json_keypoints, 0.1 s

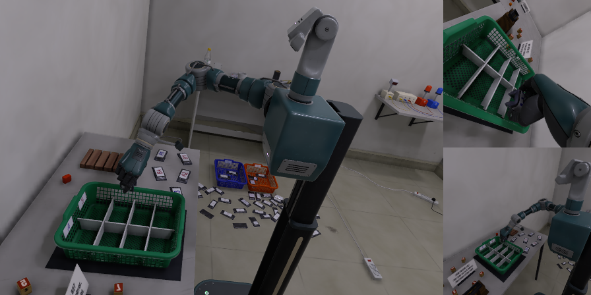R 514 20 133, 30 -7 -95, 11 99 -3, 21, tips 15 21 124, 15 71 126, 6 43 71, -10 41 65, -21 39 58. Base. Camera 371 823 784, -13 -86 -49, -98 4 21
{"arm": {"points": [478.7, 28.3, 247.2, 512.2, -0.2, 133.7, 516.8, 40.9, 132.3], "thumb": [15.4, 20.9, 124.2], "index": [15.1, 71.1, 126.0], "middle": [6.2, 43.5, 71.4], "ring": [-9.8, 40.7, 64.7], "little": [-21.0, 39.4, 58.3]}, "base": [0.0, 0.0, 0.000]}

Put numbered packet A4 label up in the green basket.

{"arm": {"points": [507.0, 76.3, 246.6, 542.5, 49.9, 133.4, 545.1, 88.0, 131.8], "thumb": [15.3, 23.2, 123.5], "index": [15.1, 68.9, 125.6], "middle": [6.1, 43.2, 72.0], "ring": [-9.8, 40.6, 64.1], "little": [-21.5, 39.6, 57.6]}}
